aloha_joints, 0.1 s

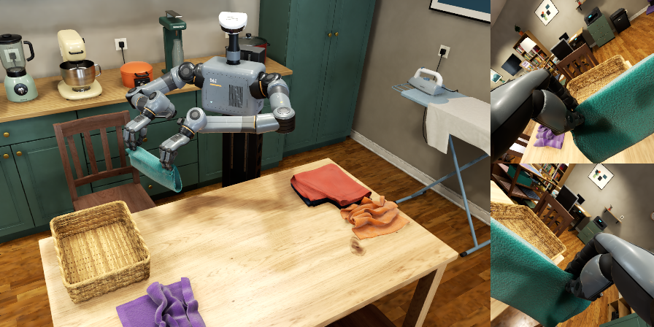R joints 30 59 -36 130 17 -93 76, 566 -232 1053, 24 -10 -97, 90 -35 26, 6, tips 10 29 123, 24 50 125, 6 53 127, -13 49 122. L joints 73 46 -74 107 33 -59 70, 639 -35 1054, 25 -9 -96, -90 35 -27, 4, tips 22 -31 124, 24 -52 125, 6 -50 125, -13 -48 121. Torso joints 677. Base. Camera 1809 721 1915, -80 -29 -53, -36 93 3
[1.270, 0.799, -1.286, 1.860, 0.584, -1.024, 1.216, 0.04, 0.022, -0.031, 0.124, 0.024, -0.052, 0.125, 0.006, -0.050, 0.125, -0.013, -0.048, 0.121, 0.528, 1.036, -0.627, 2.269, 0.291, -1.631, 1.329, 0.07, 0.010, 0.029, 0.123, 0.024, 0.050, 0.125, 0.006, 0.053, 0.127, -0.013, 0.049, 0.122, 0.677, 0.000, 0.000, 0.000]

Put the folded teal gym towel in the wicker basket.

[1.270, 0.798, -1.286, 1.858, 0.586, -1.022, 1.213, 0.00, 0.021, -0.066, 0.109, 0.022, -0.029, 0.114, 0.006, -0.039, 0.119, -0.012, -0.048, 0.121, 0.529, 1.035, -0.628, 2.267, 0.292, -1.632, 1.328, 0.00, 0.021, 0.065, 0.109, 0.022, 0.028, 0.114, 0.006, 0.038, 0.119, -0.012, 0.043, 0.119, 0.677, 0.045, 0.000, 0.000]
